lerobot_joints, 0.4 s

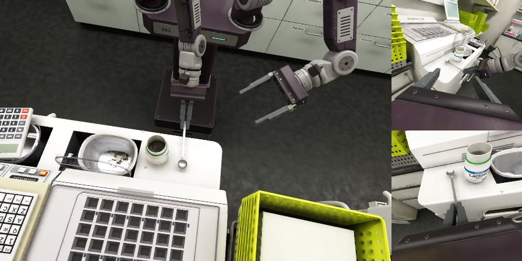R joints -33 38 116 56 -23 148, 523 13 20, 68 5 -74, 8 -100 1, 7. L joints 33 35 100 66 74 48, 498 202 162, 42 -78 -47, -88 -47 1, 94. Torso joints 596. Camera 868 19 737, -42 4 -91, -12 99 10
{"right_j1.pos": -33.2, "right_j2.pos": 38.4, "right_j3.pos": 116.4, "right_j4.pos": 55.7, "right_j5.pos": -23.5, "right_j6.pos": 148.0, "right_grip.pos": 6, "left_j1.pos": 33.4, "left_j2.pos": 34.9, "left_j3.pos": 99.8, "left_j4.pos": 66.1, "left_j5.pos": 74.3, "left_j6.pos": 47.6, "left_grip.pos": 86, "t1.pos": 595.9}

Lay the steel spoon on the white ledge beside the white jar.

{"right_j1.pos": -32.4, "right_j2.pos": 40.0, "right_j3.pos": 115.0, "right_j4.pos": 54.8, "right_j5.pos": -22.4, "right_j6.pos": 148.5, "right_grip.pos": 0, "left_j1.pos": 33.5, "left_j2.pos": 34.9, "left_j3.pos": 99.8, "left_j4.pos": 66.1, "left_j5.pos": 74.4, "left_j6.pos": 47.6, "left_grip.pos": 86, "t1.pos": 595.9}
